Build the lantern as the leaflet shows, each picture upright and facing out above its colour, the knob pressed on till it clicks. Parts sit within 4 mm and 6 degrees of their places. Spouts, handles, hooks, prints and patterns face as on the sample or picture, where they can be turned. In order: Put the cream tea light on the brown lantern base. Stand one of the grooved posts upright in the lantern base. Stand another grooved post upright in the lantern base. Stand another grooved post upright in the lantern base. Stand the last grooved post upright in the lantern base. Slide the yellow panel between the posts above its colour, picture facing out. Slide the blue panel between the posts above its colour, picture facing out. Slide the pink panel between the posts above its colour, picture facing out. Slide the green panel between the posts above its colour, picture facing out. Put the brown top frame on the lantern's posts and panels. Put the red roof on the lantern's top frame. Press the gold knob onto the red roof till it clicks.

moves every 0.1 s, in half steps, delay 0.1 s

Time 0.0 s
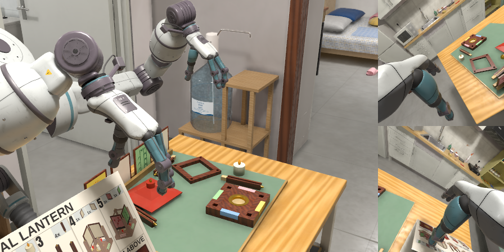C524 R471607438500600499580500440119t521486652i530630654m506630655e355610425 L510620624501600500420501560119t521513652i530370654m506370654e450648708

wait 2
R500502500
Re498498500 L500502500e498500500
Re496494498 Le498500500
hold
Re496492498 Le498498500
Re494490499 Le496498500
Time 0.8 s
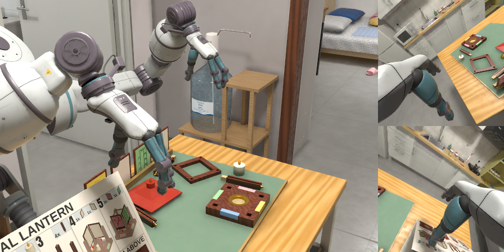C524 R471607438500600499580500440119t521486652i530630654m506630655e354609425 L510620624501600500420501560119t521513652i530370654m506370654e450648708

Re492488499 Le496498500
R500504500e492490499 Le494498501
Re492488499 L500502500e494498501
Re492484499 Le494498499
Re492486497 L500504500e494500499
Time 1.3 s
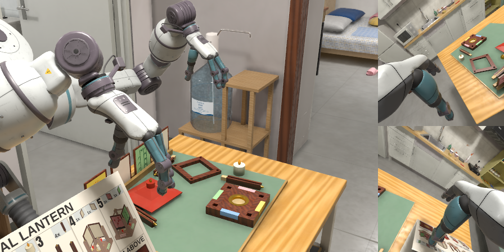C524 R471607438500600499580500440119t521486652i530630654m506630655e352606424 L510620624501600500420501560119t521513652i530370654m506370654e449647708

Re490482499 Le492498499
Re490482497 Le492500499
Re490480499 Le492496497
Re490482497 Le490498497
Re488478499 Le490496497
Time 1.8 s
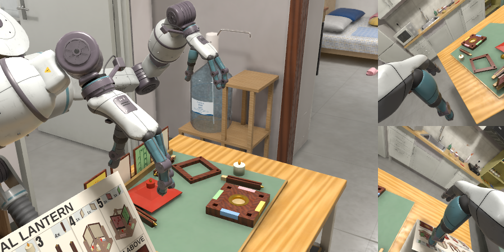C524 R471607438499600499580500440119t521486652i530630654m506630655e350601424 L510621624501600500420501560119t521513652i530370654m506370654e447647708

Re488478499 L498504500e490498497
R500504500e490482499 Le490498497
Re492484499 Le490496497
Re492482501 Le490494497
Re492480501 Le490496495
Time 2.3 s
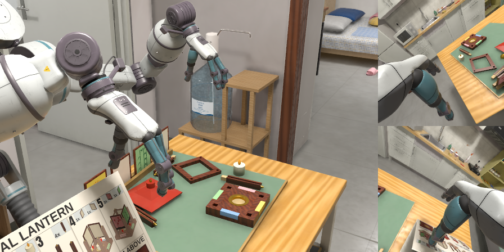C524 R471607438499600499580500440119t521486652i530630654m506630655e347596424 L510621624501600500420501560119t521513652i530370654m506370654e444646707

Re490478501 Le488494495
Re490478501 Le486494495
Re490476503 Le484492495
Re488474503 Le482492496
Re488472505 Le482490496
